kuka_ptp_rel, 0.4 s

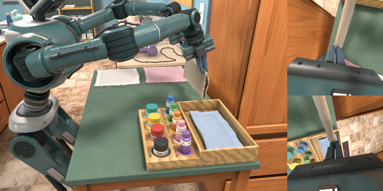R joints 107 25 -99 67 -87 76 -49, 640 -143 205, 36 7 -93, 93 1 37, 5. L joints 110 14 -105 63 -81 73 -40, 635 66 204, 36 -7 -93, -93 -4 -36, 5. Torso joints 373. Base. Camera 327 -958 522, 8 89 -45, 99 -11 -2

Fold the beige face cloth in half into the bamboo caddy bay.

R: PTP_REL {A1 -1.00, A2 3.63, A3 0.69, A4 -2.97, A5 -1.67, A6 -3.96, A7 -7.47}
R: GRIP(4.8)
L: PTP_REL {A1 -1.38, A2 -8.41, A3 0.18, A4 -9.27, A5 -2.28, A6 -2.62, A7 1.50}
